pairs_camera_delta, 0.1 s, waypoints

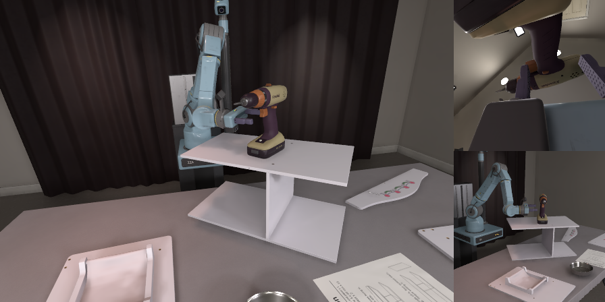R 74 -97 773, 81 15 -57, 57 -47 68, 72. Base. Camera 519, -5 -94 -34

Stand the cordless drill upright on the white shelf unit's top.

position x=-19 y=-15 z=+9 rotation rx=+0.2 ry=-0.2 rz=+0.3 grip=+1 | base forward=+0 left=-1 turn_left=+0.0
